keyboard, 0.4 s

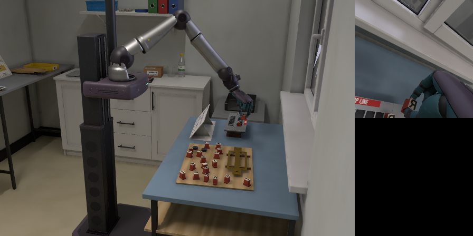R 353 620 1782, 0 100 -1, 84 0 -55, 7, tips 15 31 124, 15 62 125, 7 44 65, -10 42 58, -21 41 53. Base. Camera 750, 0 34 94, 100 -1 0

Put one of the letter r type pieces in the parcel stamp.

> a9 f18 w28 q12 x7 thumb 1 2 0 index 1 -4 -1 middle 0 1 -2 ring 0 0 -1 little 0 1 -1
